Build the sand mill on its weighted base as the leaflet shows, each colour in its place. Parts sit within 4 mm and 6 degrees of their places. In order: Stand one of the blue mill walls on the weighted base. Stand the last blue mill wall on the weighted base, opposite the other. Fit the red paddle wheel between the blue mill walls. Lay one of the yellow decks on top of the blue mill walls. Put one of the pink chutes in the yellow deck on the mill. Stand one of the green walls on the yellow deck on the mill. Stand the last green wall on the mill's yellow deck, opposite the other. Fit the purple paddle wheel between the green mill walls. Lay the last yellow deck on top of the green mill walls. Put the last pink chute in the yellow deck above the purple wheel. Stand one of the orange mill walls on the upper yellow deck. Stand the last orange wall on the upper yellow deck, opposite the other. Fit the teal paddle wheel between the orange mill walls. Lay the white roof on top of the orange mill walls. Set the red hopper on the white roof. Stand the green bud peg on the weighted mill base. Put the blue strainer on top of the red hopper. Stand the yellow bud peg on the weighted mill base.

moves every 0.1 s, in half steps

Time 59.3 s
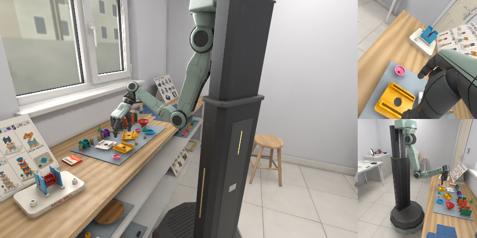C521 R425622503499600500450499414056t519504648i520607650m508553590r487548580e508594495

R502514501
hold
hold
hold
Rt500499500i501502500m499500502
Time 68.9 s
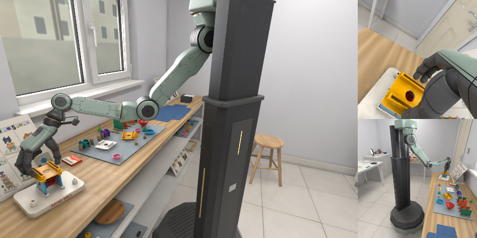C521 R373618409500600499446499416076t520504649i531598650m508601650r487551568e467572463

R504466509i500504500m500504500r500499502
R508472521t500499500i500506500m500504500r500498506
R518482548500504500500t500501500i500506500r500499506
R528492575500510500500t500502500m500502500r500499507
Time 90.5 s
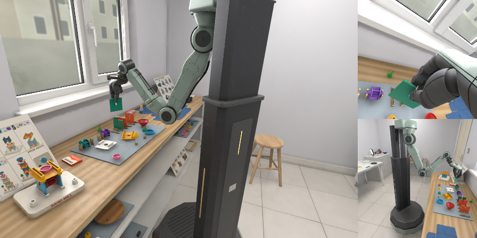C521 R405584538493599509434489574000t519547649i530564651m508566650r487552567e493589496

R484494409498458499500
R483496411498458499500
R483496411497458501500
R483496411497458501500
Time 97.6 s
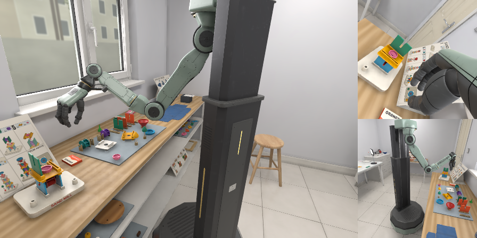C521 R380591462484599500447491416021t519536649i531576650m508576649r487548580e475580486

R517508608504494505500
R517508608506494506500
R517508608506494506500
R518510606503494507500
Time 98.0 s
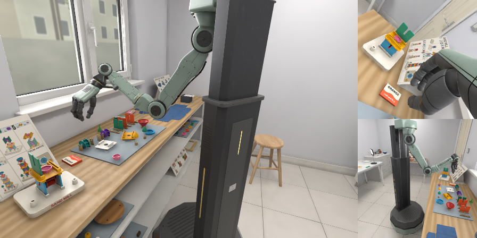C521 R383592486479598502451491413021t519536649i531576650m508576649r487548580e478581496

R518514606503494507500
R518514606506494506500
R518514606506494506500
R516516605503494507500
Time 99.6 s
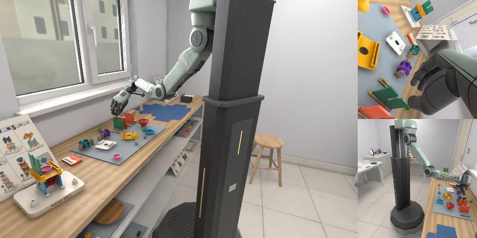C521 R397618572462592503467489406021t519536649i531576650m508576649r487548580e483567537

R501526503
hold
hold
hold
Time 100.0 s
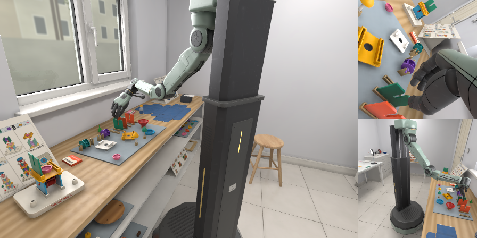C521 R397622572462592504466490406021t519536649i531576650m508576649r487548580e483567537

R498510499t500501500i500498500
R497522498i500499500
R498526499t501505499i500497499m500498500r500500499
R500524500t500501500i500498500m500499500r500500501
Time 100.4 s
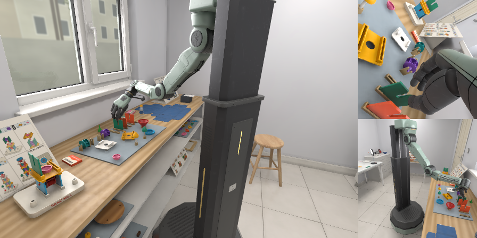C521 R397625572462592504466490406019t519537649i531575650m508576649r487548580e482566537

R500524500i500499500m500501500r500500501
R500524500t500504499i499497499m500499499r500500499
R500522500t500501500i500499500m500499500r500500499
R500518500t500502500i500499500m500499500
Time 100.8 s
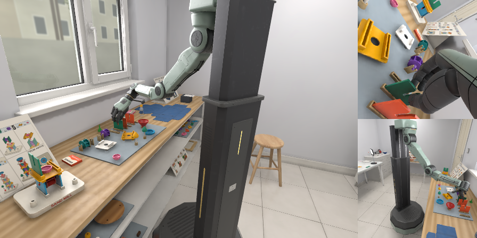C521 R397631572462592504466490406014t519540648i530572649m508575649r487548579e482565538

R501512498t501505499i500498500m500498500r500500498
Rt500499500i500501500m500500501r500500501
R500500500m500499500
hold
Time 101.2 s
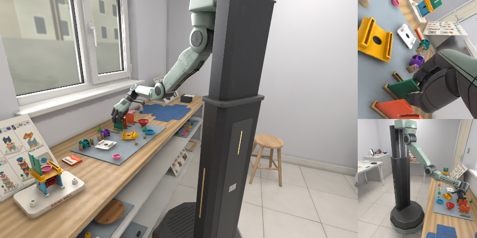C521 R397632572462592504466490406013t520541648i531572650m508574650r487548579e482565538

Rt500500501i500499500m500498500
Rt500503500i500495500m500496500
Rt500504500m500496500
Rt500505500i500495500m500495500
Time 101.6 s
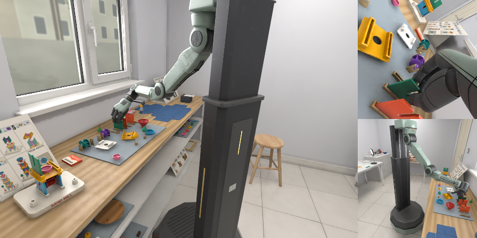C521 R397632572462592504466490406009t519542648i531569650m508571650r487548580e481565538

Ri500495500m500495500
Rt500504500i500495500m500495500
Rt500504500i500495500m500495500
Rt500501500i500499500m499500500
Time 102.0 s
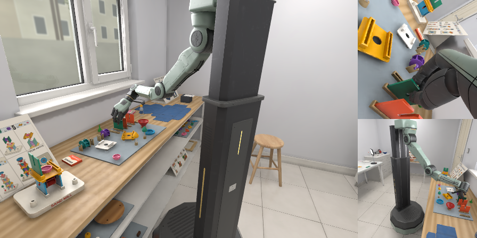C521 R397632572462592504466490406001t519545649i531565651m508565650r487548580e482565538

Rt501506498i499497499m500499499r500500499
Rt501511496i498495498m500497498r500500496
R500498500t502514495i498493497m500494497
R500488500r500500496
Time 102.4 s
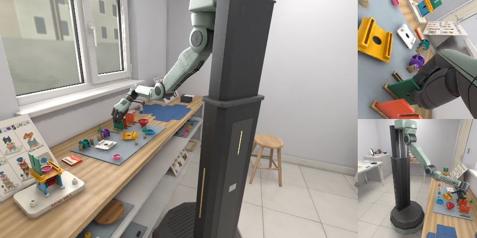C521 R397632572462592504466490406000t520547648i530565650m508565650r487548577e482565538

R500476500t501513496i499492497m499493497r500500497
R499464495r500500497
R498454485r500500497
R496452463r500501497
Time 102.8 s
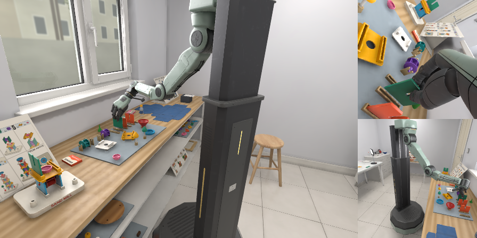C521 R396625571462592505466491406000t519546648i531564650m508565649r487548573e483568536

R494454440
R492458420500502500500r500501497
R489464405
R489472398500504500500
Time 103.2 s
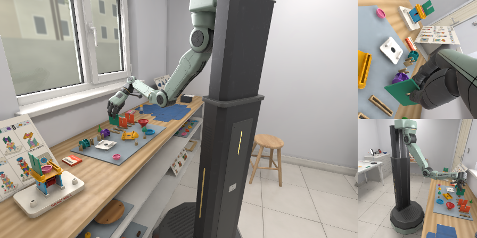C521 R395615554462592506465491407000t519546649i531564650m508565649r487550570e486576525

R489476398r500501498
R489478398497504501500
R487478397497504501500
R488482395497504501500r500501499
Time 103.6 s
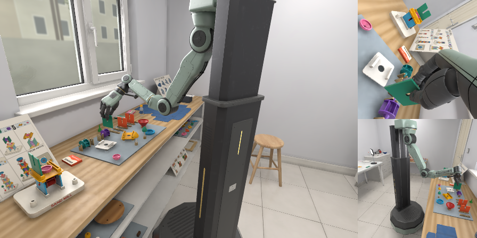C521 R392610531462592507462491408000t519546649i531564650m508565649r487551568e489583512

R490482396
R490484396500502500500
R487484397500504500500
R488484395497504501500
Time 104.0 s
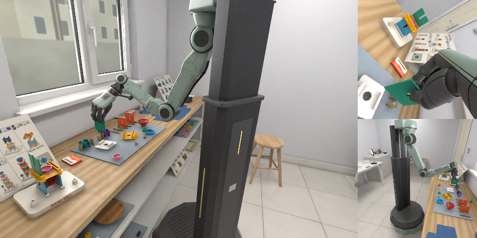C521 R389606508463592508459491409000t519546649i531564650m508565649r487551567e491587501

R490484396497504501500
R490486396499504502500
R487486397499504502500
R490486396499504502500
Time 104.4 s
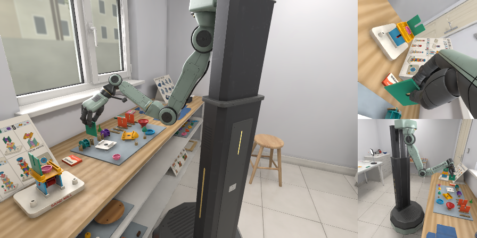C521 R387603485463592509456491411000t519546649i531564650m508565649r487551567e492589492

R490486396499504502500
R490488396500504500500
R488486395498504499500
R487486397497504501500
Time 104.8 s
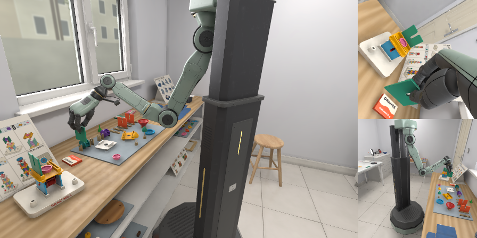C521 R384600462463592511452491413000t519546649i531564650m508565649r487551567e491589484

R489488398499504502500
R490490396
R490490396499502502500
R488490395499504502500
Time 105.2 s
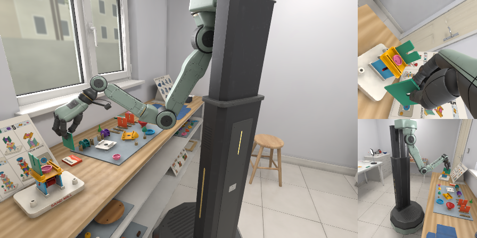C521 R381598439463592512450491414000t519546649i531564650m508565649r487551567e488587475

R488492395
R490496408
R492502423
R496510451
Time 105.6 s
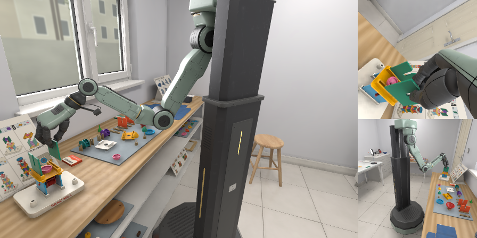C521 R379597418463592512449491415000t519546649i531564650m508565649r487551567e484584466

R499518478
R500516496
hold
hold
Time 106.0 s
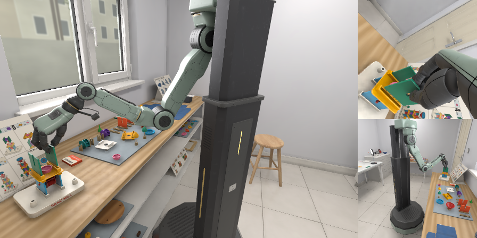C521 R379600415463592512449491415000t519546649i531564650m508565649r487551567e484584465

R500500500
hold
R502504501500504500500
R502508504500506500500
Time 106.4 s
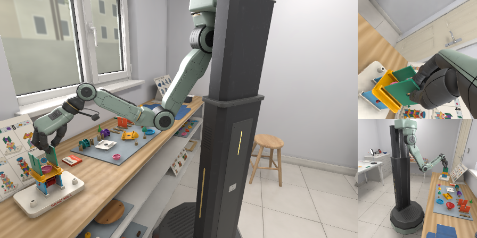C521 R379601415463592512447491415000t519546649i531564650m508565649r487551567e485584465

R502508504500504500500
R502508501
R500510500
R500512500
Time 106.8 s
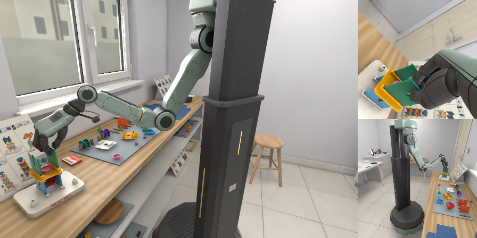C521 R379603416463592513447490416000t519546649i531564650m508565649r487551567e486585465

R500512500
R500514500
R500514500
R500514500
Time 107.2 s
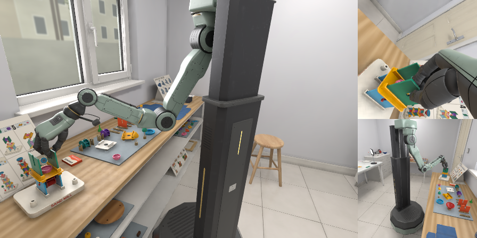C521 R379606416463592513447491416000t519546649i531564650m508565649r487551567e487585466

R502508501
hold
R500502500
hold
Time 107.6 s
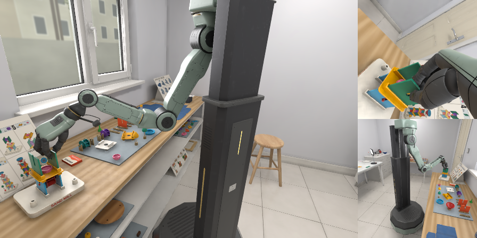C521 R379606416463592513447490416000t519546648i531564650m508565649r487551567e487585466

R500502500
Rt502512496m500495498
Rt501506498i499497499m500498499
R500500500t500499500i500501500m499500500
Rm500501500
R500500500t500499500i500501500
Ri500501500m500501500
R501498503t500498500i500502500m500502500
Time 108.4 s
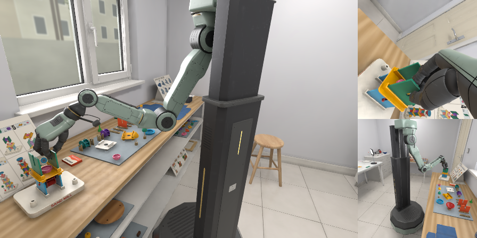C521 R379606416463592513447490416002t519544649i531566650m508566650r487551567e487585466

R501488503t500494500i500506500m500506500r500499502
R500474500t500491500i500510500m500509500r500498506
R500458500t500489500i500512500m500511500r500497508
R500448504t500489500i500512500m500511500r500498508
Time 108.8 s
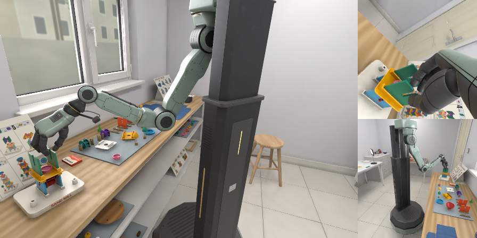C521 R379601416463592513447490416020t519536649i531575650m508575650r487549572e486585465

R501452526501504498500t500489500i500511500m500511500r500499506
R500466554499508497500t500489500i500511500m500511500r500500504
R502480578499516497500t500489500i500511500m500511500r500500503
R503492597500522496500t500488500i500511500m500511500
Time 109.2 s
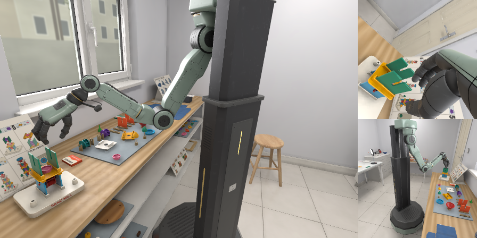C521 R380593427465593515441491420047t519523649i531589650m508589650r487548579e484584468

R501502603499528495500t501490500i500509500m500510500
R500508605499532495500t501494500m500506500
R500512605499534495500
R501514603499534495500
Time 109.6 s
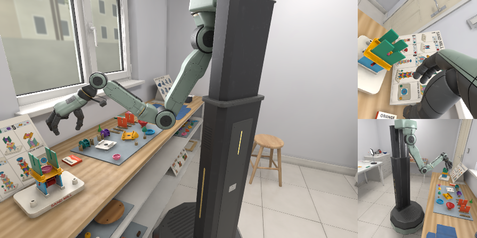C521 R380595450473594520424492435065t520514649i531598650m508598650r487548580e488587475

R502514602499536495500
R502516599497536493500
R501516596497536493500
R500516593499536495500
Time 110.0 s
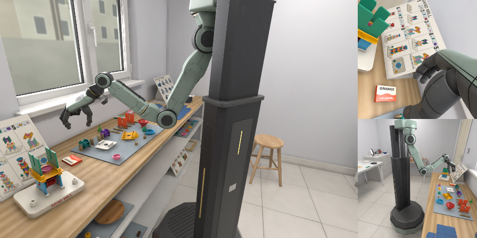C521 R381598472483596523409494459065t520513649i531598650m508598650r487548580e490588481

R500518593498536496500
R500518593496536495500
R502520594496536495500
R501520596497536498500
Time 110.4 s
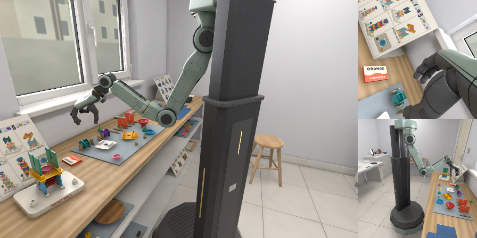C521 R382602493493597522401497485065t520513649i531598650m508598650r487548580e490588485

R500522598497536498500
R502524599497536498500
R501526600497534498500
R502530602496534500500
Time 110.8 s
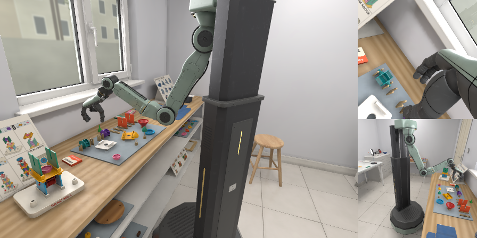C521 R382608515501598519401499513065t520513649i531598650m508598650r487548580e489587491

R502536599496532500500
R503542597496528500500
R502552583498522499500
R502562564500516500500
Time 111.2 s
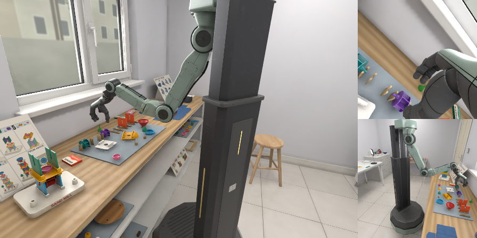C521 R383617536506599515406501534065t520513649i531598650m508598650r487548580e488586497

R501560538
R501548514502502501500
R500528500
R499510497
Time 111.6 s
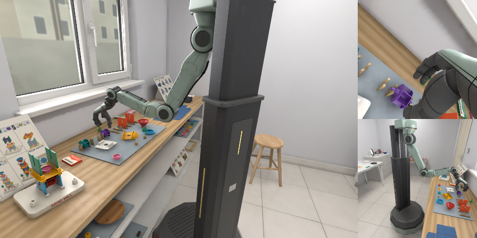C521 R383627541506599514407501537065t520513649i531598650m508598650r487548580e489587498

hold
hold
Ri500501500
Rt500496501i498506501m499491497
Rt499487501i494515501m498470482
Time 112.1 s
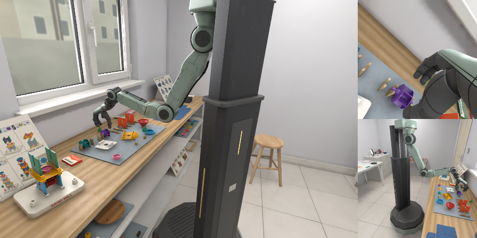C521 R383628541506599515407500537067t520511649i530602651m508593648r487548580e489587498

Rt500479500i493518500m499458460
Rt500479498i491516498m500468452
Ri494513497m502484460
Ri496508498
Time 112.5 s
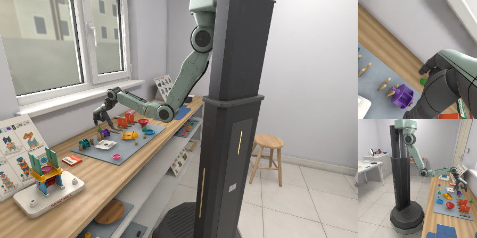C521 R383628541506599515407500537080t519489648i521623649m508553595r487548580e489587498

Rt500498499m501498491
hold
Rt500506501i500497501
R502502501t500509501i500495501
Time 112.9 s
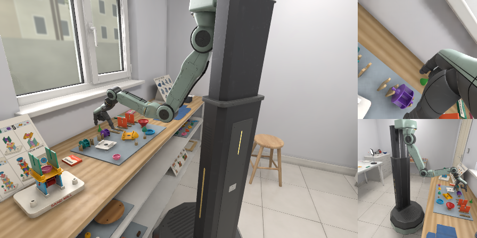C521 R383628541506599515407500537078t520491648i520623649m508552590r487548580e489587498

R502504501t500512501i500492501
R500504500t500511500i500491500
R500504500t500511500i500493499
R500504500t500511500
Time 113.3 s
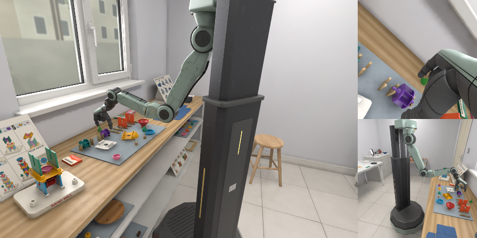C521 R383629541506599515407500537057t520505649i520610650m508552590r487548580e490587498

R500504500t500507500i500495499
R499504502t500506500i500493500
R500504500t500504500i500495500
R502504501i500495500
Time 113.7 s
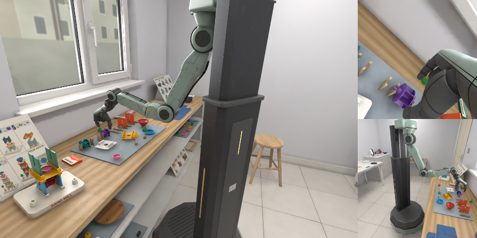C521 R383630541506599515407500537046t520512649i520603650m508552590r487548580e490587498

R502506501i500495500
R500514500i500498500
R500522500t500506500i500494500m500500498r500500498
R500526500t500501500i500499500m500501500r500501500
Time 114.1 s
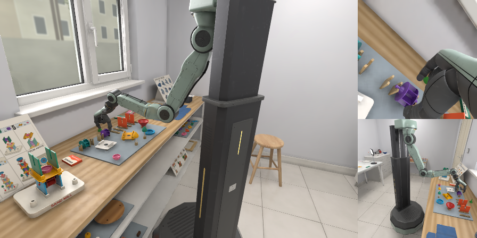C521 R383633541506599515407500537040t520516649i520598650m508552589r487548579e490587498

R500526500t500499500m500500501
R501526498r500500501
R500524500499500502500
R502524501
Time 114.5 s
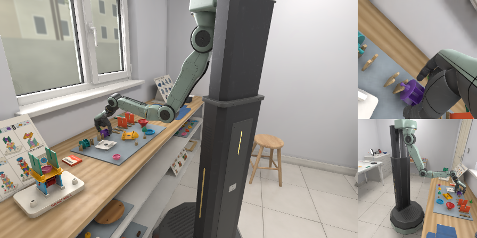C521 R383639541506599514407500537043t520514649i520599650m508552590r487548580e491587497

R502520501
R500512500
hold
hold
Rt500501500i500499500
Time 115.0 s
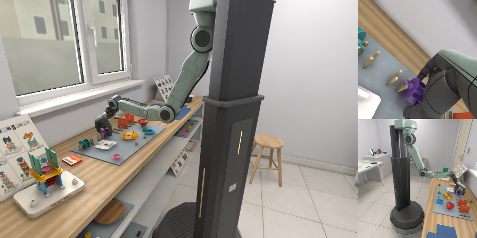C521 R383641541506599514407500537043t520513649i520599650m508552590r487548580e491588497

Rt500505500i500496500
Ri500495500
Rt500505500i500495500
Rt500504500i500495500
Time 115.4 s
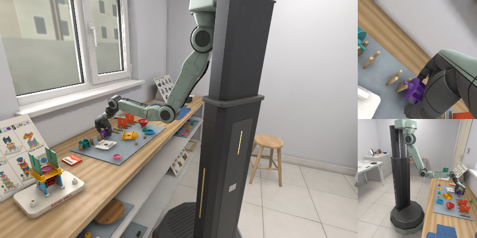C521 R383641541506599514407500537035t520518649i520594650m508552590r487548580e491588497

Rt500504500i500495500
Rt500504500i500495500
Rt500504500i500495500
Rt500504500i500495500
